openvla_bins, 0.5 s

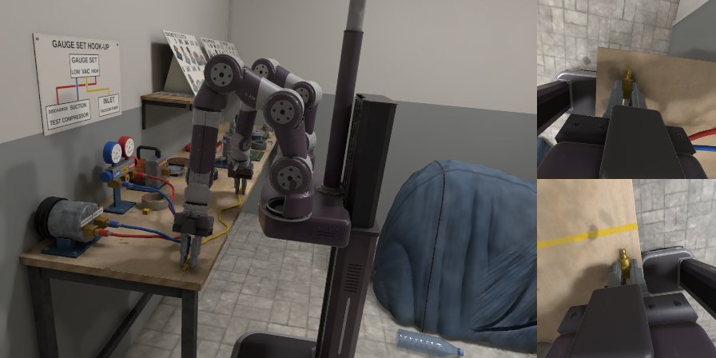R -114 47 1514, -5 84 54, 99 11 -9, 17. L -211 215 978, -14 99 1, -98 -14 15, 17. Base. Camera 1347, 8 -95 -32

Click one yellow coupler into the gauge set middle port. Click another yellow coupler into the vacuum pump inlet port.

122 92 116 131 95 117 0 132 84 116 125 164 140 0 128 128 128
